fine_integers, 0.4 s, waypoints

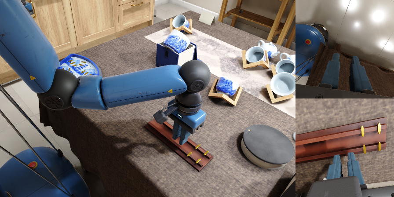R 412 -499 840, -1 1 -100, 1 -100 -1, 15. L 331 399 858, 0 0 -100, 98 21 0, 22. Base. Camera 22 -744 1383, 53 53 -66, 73 -68 4
41176,-49931,83977,-31306,-161,85,1500,33121,39931,85758,19700,24440,-4,2222,0,0,0

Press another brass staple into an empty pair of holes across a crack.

41334,-54171,82977,-31385,-218,86,1500,33127,39965,85737,19707,24448,0,2222,-1,-1,-1
